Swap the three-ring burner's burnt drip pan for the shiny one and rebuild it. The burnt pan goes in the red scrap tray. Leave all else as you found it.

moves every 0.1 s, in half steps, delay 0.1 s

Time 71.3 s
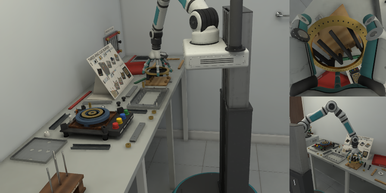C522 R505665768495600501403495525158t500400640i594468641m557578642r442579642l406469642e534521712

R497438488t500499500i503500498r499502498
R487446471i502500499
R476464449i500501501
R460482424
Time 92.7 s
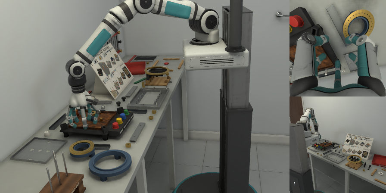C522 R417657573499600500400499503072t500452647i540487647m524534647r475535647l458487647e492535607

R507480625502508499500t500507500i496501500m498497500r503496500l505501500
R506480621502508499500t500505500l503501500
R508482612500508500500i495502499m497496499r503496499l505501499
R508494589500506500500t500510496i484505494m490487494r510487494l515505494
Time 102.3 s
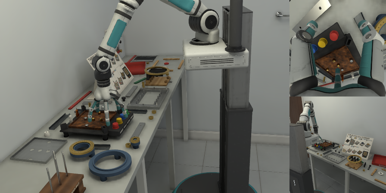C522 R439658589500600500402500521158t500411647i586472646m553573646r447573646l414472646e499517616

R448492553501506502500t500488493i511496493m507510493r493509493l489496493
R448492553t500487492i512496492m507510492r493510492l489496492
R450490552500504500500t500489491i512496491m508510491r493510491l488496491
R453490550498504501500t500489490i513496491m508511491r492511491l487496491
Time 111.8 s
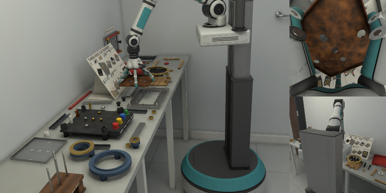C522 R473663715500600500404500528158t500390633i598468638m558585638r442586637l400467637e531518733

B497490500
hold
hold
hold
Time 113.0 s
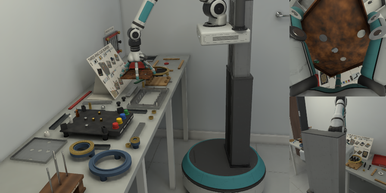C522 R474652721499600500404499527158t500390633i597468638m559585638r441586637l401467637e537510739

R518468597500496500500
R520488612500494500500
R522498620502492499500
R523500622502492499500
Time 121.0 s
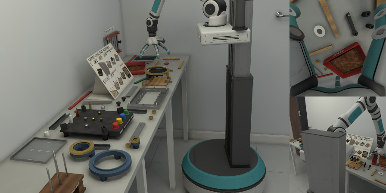C522 R502656832498600500400498502158t500385629i609465631m568594630r432594630l392465632e549510796

B504523500
B505528500
B506533500
B507538500
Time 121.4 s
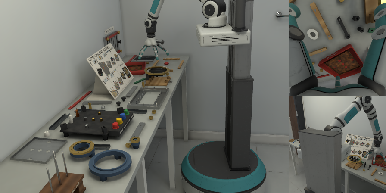C522 R499656822498600500400498502158t500385629i609465631m568594630r432594630l392465632e546510786

B508542500
B509546500
R502498499 B509550500
B510554499
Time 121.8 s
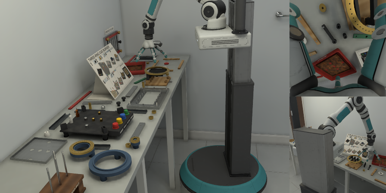C522 R494656804498600500400498502158t500385629i609465631m568594630r432594630l392465632e541510769

B511557499
B511560500
B511563500
B512566500
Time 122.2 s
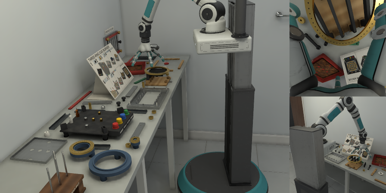C522 R487657777498600500400498502158t500385629i609465631m568594630r432594630l392465632e533510738

B513569500
B513570500
B513571500
B514572500
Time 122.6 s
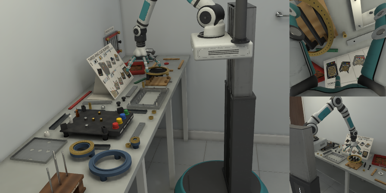C522 R481656752498600500400498502158t500385629i609465631m568594630r432594630l392465632e527510716

B514574500
B514574499
B513574499
B513573500
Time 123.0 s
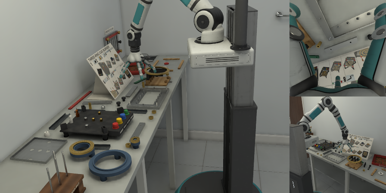C522 R472656720498600500400498502158t500385629i609465631m568594630r432594630l392465632e519510685

B513572500
B514571500
B513570500
B513568500
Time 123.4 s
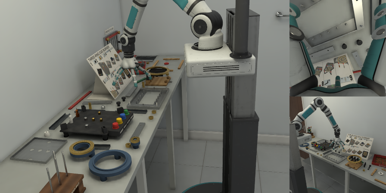C522 R464656690498600500400498503158t500385629i609465631m568594630r432594630l392465632e511510654

B512565500
B512562500
B511560500
B510557499
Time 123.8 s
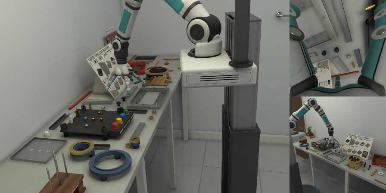C522 R456656661498600500400498503158t500385629i609465631m568594630r432594630l392465632e503510626

B510553499
B509549500
B508545500
B508541500
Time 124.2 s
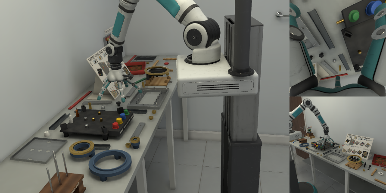C522 R450656638498600500400498503158t500385629i609465631m568594630r432594630l392465632e497510603

B507537500
B506532500
B505527500
B504522500
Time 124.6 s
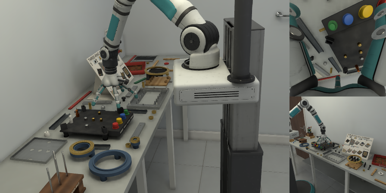C522 R446656622498600500400498503158t500385629i609465631m568594630r432594630l392465632e493510587

B503517500
B502511500
B501506500
B502505500
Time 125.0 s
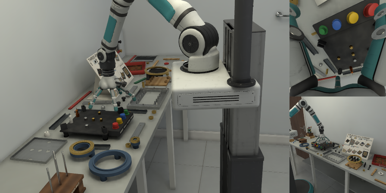C522 R444656615498600500400498503158t500385629i609465631m568594630r432594630l392465632e491510580

B509512500
B518525500
B525537500
B528542500
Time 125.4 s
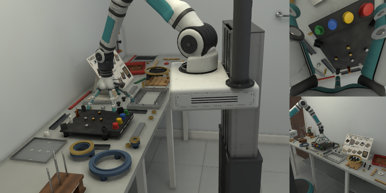C522 R439656609498600500400498503158t500385629i609465631m568594630r432594630l392465632e483509570

B527539500
B521530500
B512517499
hold
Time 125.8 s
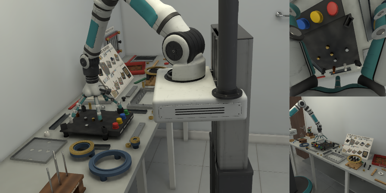C522 R426656593499600501400499503158t500385629i609465631m568594630r432594630l392465632e473509558

hold
hold
hold
hold
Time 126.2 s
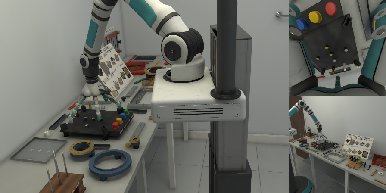C522 R427656594498600500400498503158t500385629i609465631m568594630r432594630l392465632e474509558

hold
hold
hold
R489500493500502500500
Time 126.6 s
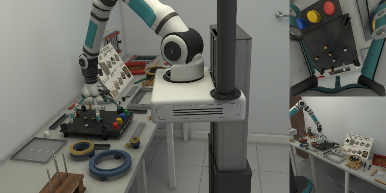C522 R427656594498600500400498503158t500385629i609465631m568594630r432594630l392465632e473510558

R472502485500504500500
R444506471500506500500
R419508461500508500500
R401512451500510500500
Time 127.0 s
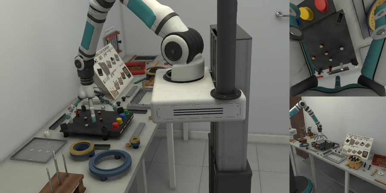C522 R418658589499600500400499506158t500385629i609465631m568594630r432594630l392465632e467514555

R392512447500512500500
R389512447500514500500
R389512447500514500500
R389512447498512501500
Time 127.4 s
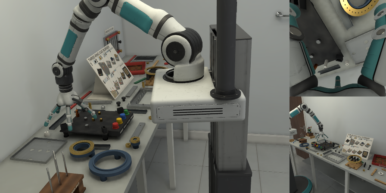C522 R397660580500600501401500515158t500385629i609465631m568594630r432594630l392465632e458521550

R391512446499512503500
R394512448499512503500
R405516453500510500500
R427532466500508500500
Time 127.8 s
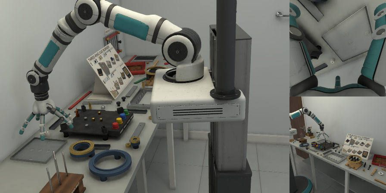C522 R370664567500600500403500525158t500385629i609465631m568594630r432594630l392465632e445540542

R452544476499506503500
R476544489
R492534495
R500518500
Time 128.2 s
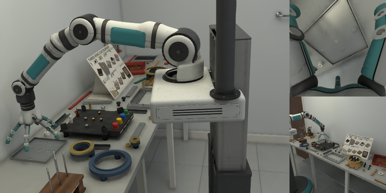C522 R361672563500600500404500528158t500385629i609465631m568594630r432594630l392465632e442551540

hold
hold
hold
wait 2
R502498503
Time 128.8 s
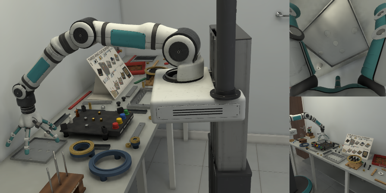C522 R360674563499600500404499528158t500385629i609465631m568594630r432594630l392465632e442553540

hold
hold
hold
R503510501
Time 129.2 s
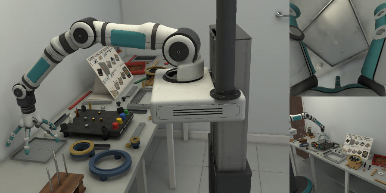C522 R360674563499600500404499528158t500385629i609465631m568594630r432594630l392465632e442553540

R501524502
R501538502
R501544502
R503542501
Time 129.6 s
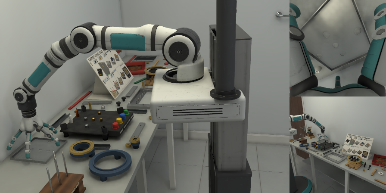C522 R360681563500600500404500528158t500385629i609465631m568594630r432594630l392465632e441558541

R503534501
R503526501
R504520500
hold
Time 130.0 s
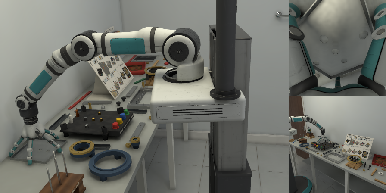C522 R360688563499600500404499528158t500385629i609464631m568594630r432594630l391464631e440566541

hold
R503506501t500504504i496501502m498497502r502496502l504502502
Rt500508507i492503505m496494504r504493505l507503505
Rt500511509i489504507m494491506r506491507l511504507
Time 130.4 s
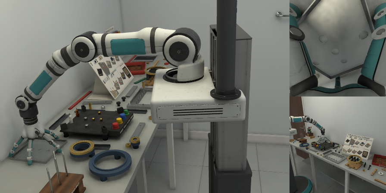C522 R360688563500600500404500528158t500387631i608465632m567592632r434591632l393465632e440566541

Rt500506505i488504509m493490508r507490508l512504509
Rt500500499i488504508m500501500r507490508
Ri489504508m501501499r500501499l511504508
Ri490504506l509504506
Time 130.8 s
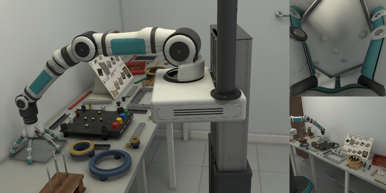C522 R360687563499600500404499528158t500388632i605465634m565590633r435589634l395465634e440566541

Rl508503505
hold
Rt500499500i490504507l509503506
Ri489504508
hold
Ri490504507
Ri491503506
hold
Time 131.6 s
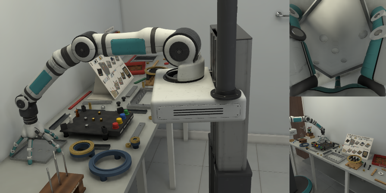C522 R360687563500600500404500528158t500387631i605465634m566590633r435590633l395465634e440566541

hold
Rt500506503i498501501m496495504r503495504l503501502
Rt500513508i486505508m489485510r511485510l515505509
Rt500521511i474509513m482475514r518475514l527509513
Rt500521511i470511514m480473514r520472514l531511514
Rt500523511i471510512m482474512l530511512
Ri471510512m482473512r518473512l529510512
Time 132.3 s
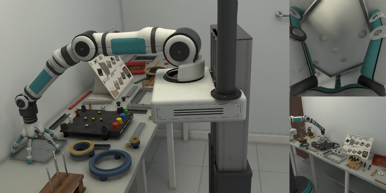C522 R360687564499600500404499528158t500390632i601467637m560586637r440585637l400467637e440565541

Rr518473511
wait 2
R506508499
R506500499
R506486499
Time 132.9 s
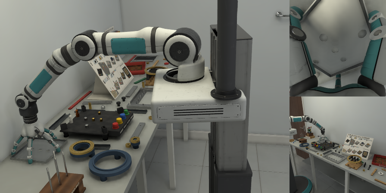C522 R360686563499600500404499528158t500390633i599468637m558586637r442585638l401468637e441565541

R504470500
R503450501
R504442500i473508511m486472511r514473510l526508510
R504446500
